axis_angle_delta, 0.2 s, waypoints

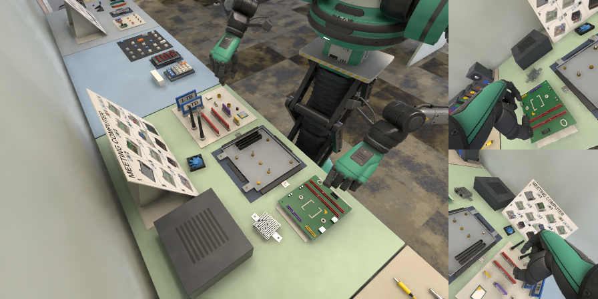R 391 -204 228, 0 0 -100, 100 7 0, 21, tips 15 20 125, 15 69 125, 6 43 75, -10 40 66, -22 39 60. L 421 254 134, 0 -1 -100, -99 14 0, 21, tips 16 -21 108, 17 -70 106, 6 -44 73, -10 -41 66, -21 -39 59. Base. Camera 846 295 703, -39 -47 -79, -72 69 -5

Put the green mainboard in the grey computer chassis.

right position: -3.0 -4.4 -2.6; rotation: -0.18 0.64 0.75 0.9; gripper: 1.6; thumb: 0.0 0.6 0.0; index: 0.0 0.0 0.0; middle: 0.0 0.0 -0.1; ring: 0.0 0.0 0.0; little: 0.1 0.0 -0.1
left position: -0.6 -0.9 -5.8; rotation: -0.17 -0.45 -0.87 0.3; gripper: 2.5; thumb: 0.0 0.3 -0.2; index: -0.1 -0.4 0.1; middle: 0.0 0.0 0.1; ring: 0.0 0.0 0.1; little: 0.0 0.0 0.1
base: 0.0 0.0 0.1
